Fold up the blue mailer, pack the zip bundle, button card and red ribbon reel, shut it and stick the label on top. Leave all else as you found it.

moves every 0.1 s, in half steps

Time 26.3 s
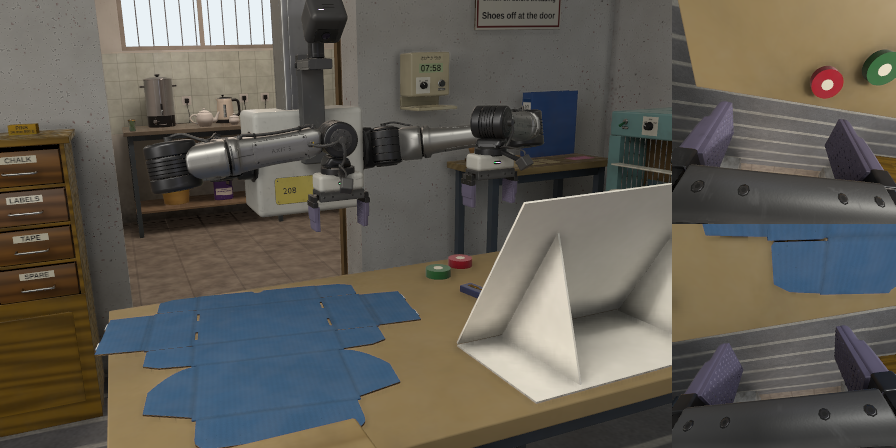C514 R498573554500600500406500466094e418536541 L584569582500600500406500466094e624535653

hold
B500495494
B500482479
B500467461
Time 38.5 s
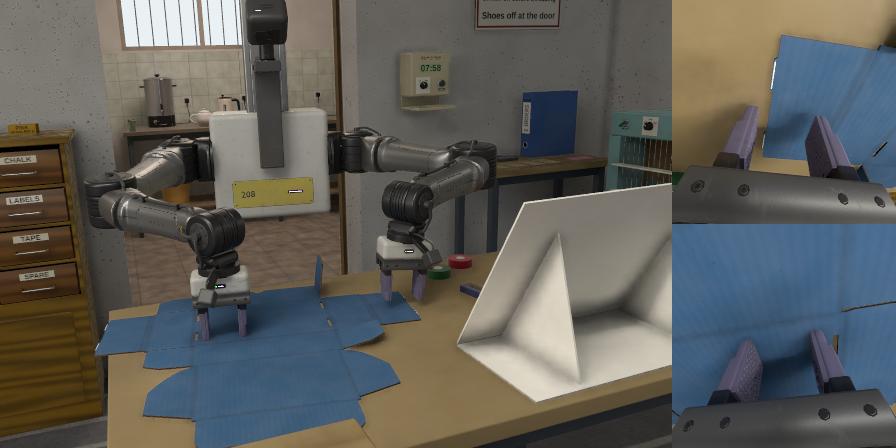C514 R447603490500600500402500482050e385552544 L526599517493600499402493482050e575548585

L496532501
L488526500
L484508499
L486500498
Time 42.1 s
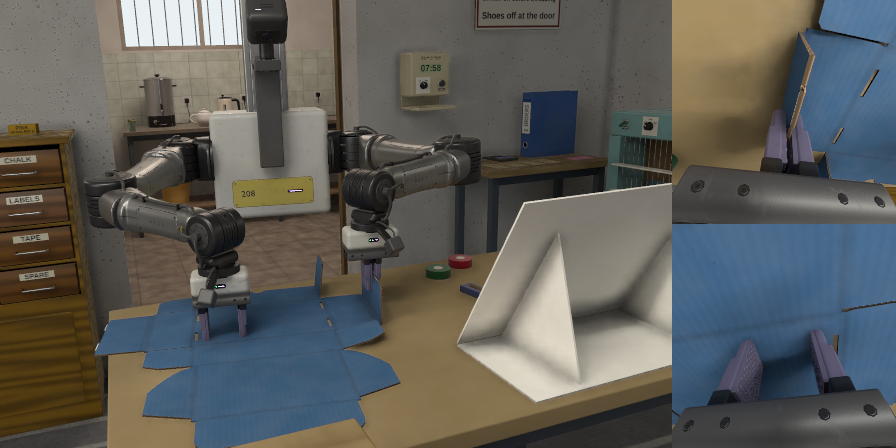C514 R447603490500600500402500482050e385552544 L511592514501600500402501482002e564543577

L488466500503500483500e471464484
L471446496506500473500
L454436493507500467500
L432436490506500463500
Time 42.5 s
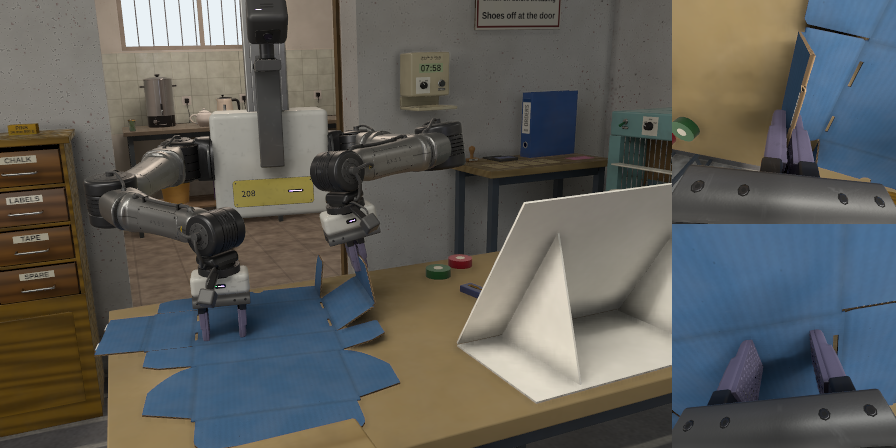C514 R447603490500600500402500483050e385552544 L505580513523597504404523483002e553534571

L415448489507500465500e374446461
L413466487507500467500e368446472
L423484490504500475500e382458482
L455498495502500486500e428478493
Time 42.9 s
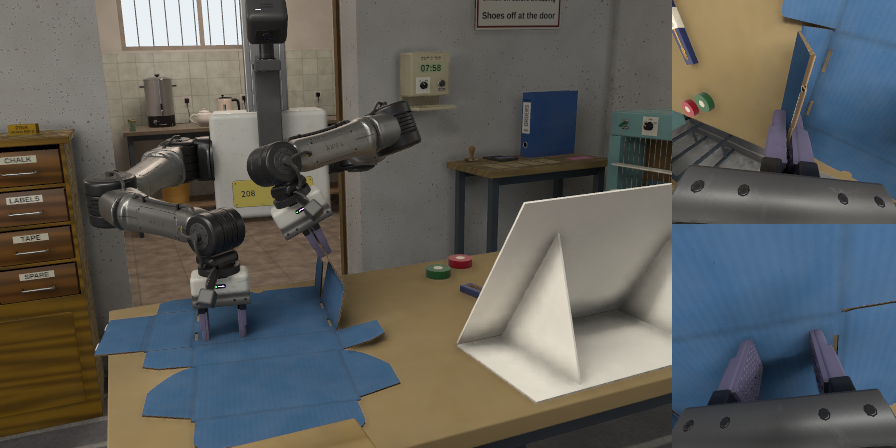C514 R447603490500600500402500482050e385552544 L489573510545589509412546484002e527524565

hold
L498504502
hold
L500504502499500504540
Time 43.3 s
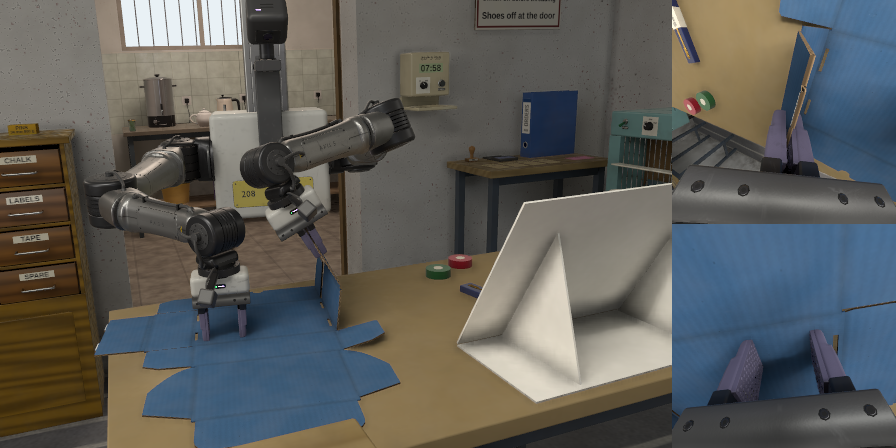C514 R447603490500600500402500482050e385552544 L489573510546588509413547484002e524523565

L515504504498500512540
L531506507495500521540
L544510509494500527540
L546510511494500529536
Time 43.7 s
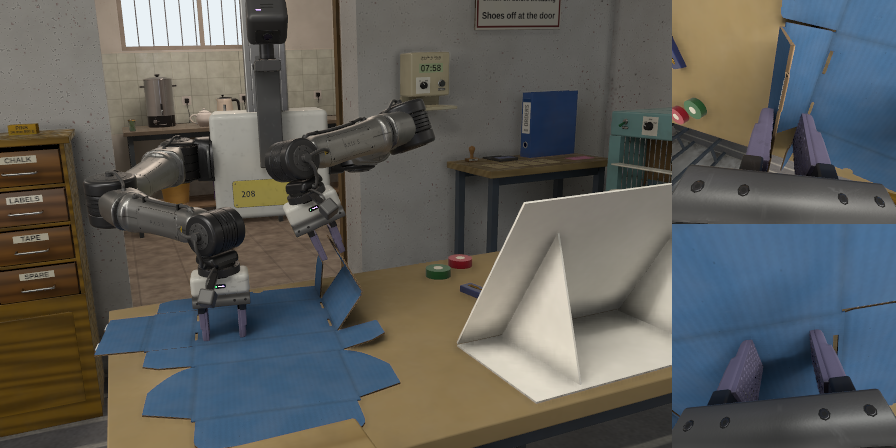C514 R447603490500600500402500482050e385552544 L495574511532595505407532483028e535523567

L546514511496500527500
L542508512496500525500
L538476510495500533500e574498531
R499522504 L524444512494500539500e568488534
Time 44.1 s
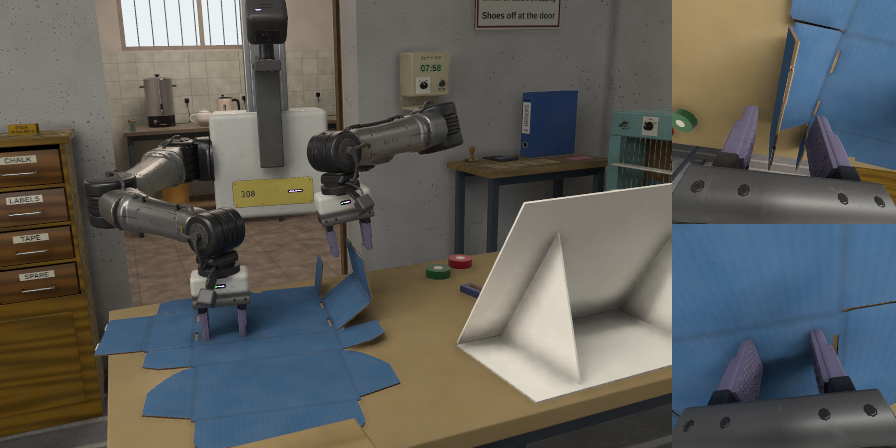C514 R447603490500600500402500482050e385552544 L504571513510599502402510482051e552525572

R499512504 L471460521494500529500e529488518
R497496505 L412502532498500514500
R488472514 L376534537
R472450527500500498500 L380554535
